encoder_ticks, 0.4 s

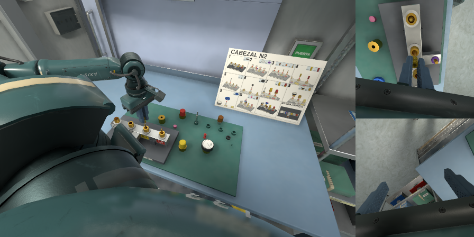R joints 116 56 -94 121 -68 98 -114, 358 -214 330, 0 0 -100, 0 100 0, 110. L joints 101 107 -109 128 -98 86 -61, 261 440 154, -1 1 -100, -99 -14 0, 10. Torso joints 494. Base. Head 47 46. Camera 84 59 563, 47 51 -72, 73 -68 0
3370,2691,979,3428,1272,3160,748,110,3196,3271,810,3507,934,3025,1359,10,494,0,0,2048,2585,2569

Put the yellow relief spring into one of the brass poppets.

3370,2690,979,3428,1272,3160,749,110,3188,3269,802,3504,925,3012,1360,8,494,0,0,2048,2584,2569
